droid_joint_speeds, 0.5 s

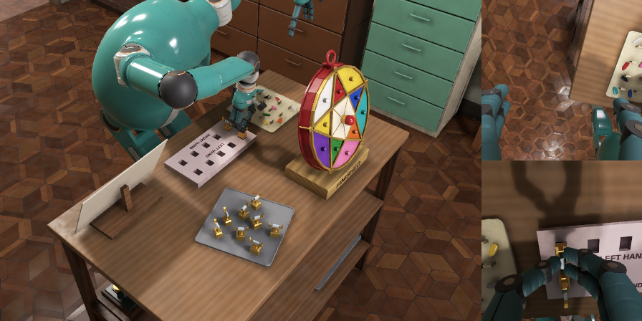R joints 132 61 -92 124 -74 76 9, 390 -89 71, -4 -1 -100, -18 -98 2, 0, tips 0 -9 145, 12 9 146, -12 9 147. L joints 114 115 -60 122 -62 103 -51, 362 379 211, 1 0 -100, 0 -100 0, 126, tips 0 75 145, 12 -74 147, -12 -74 147. Torso joints 362. Base. Camera 994 -1187 1090, -35 64 -68, 87 50 2

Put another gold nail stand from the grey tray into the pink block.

[-0.03, -0.02, -0.04, 0.00, -0.05, -0.04, 0.01, 1.00, 0.000, -0.006, 0.002, 0.000, 0.002, 0.003, 0.000, 0.003, 0.002, 0.00, 0.00, 0.00, 0.00, 0.00, 0.00, 0.00, 0.00, 0.000, 0.000, 0.000, 0.000, 0.000, 0.000, 0.000, 0.000, 0.000, 0.001, 0.000, 0.000, 0.000]
